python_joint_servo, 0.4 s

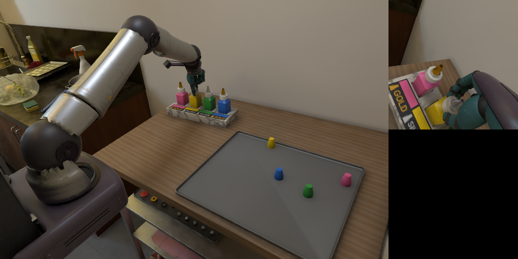R joints -5 66 14 52 11 29 -37, 769 206 114, 2 2 -100, 81 58 3, 26, tips 14 25 124, 24 65 126, 5 67 125, -10 40 62, -21 39 56. Torso joints 772. Base. Camera -98 -552 627, 63 57 -53, 62 -78 -11
arm.servo_j([-0.089, 1.144, 0.242, 0.903, 0.190, 0.503, -0.638])
arm.gripper.move(0.026)
arm.move_thumb(0.014, 0.025, 0.124)
arm.move_index(0.024, 0.065, 0.126)
arm.move_middle(0.005, 0.067, 0.125)
arm.move_ring(-0.010, 0.040, 0.062)
arm.move_little(-0.021, 0.039, 0.056)
torso.move(0.772)
base.move(0.000, 0.000, 0.000)

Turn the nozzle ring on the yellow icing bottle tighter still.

arm.servo_j([-0.311, 1.091, -0.108, 0.996, 0.207, 0.380, -0.142])
arm.gripper.move(0.011)
arm.move_thumb(0.018, 0.057, 0.112)
arm.move_index(0.021, 0.046, 0.120)
arm.move_middle(0.005, 0.050, 0.118)
arm.move_ring(-0.010, 0.041, 0.057)
arm.move_little(-0.021, 0.040, 0.053)
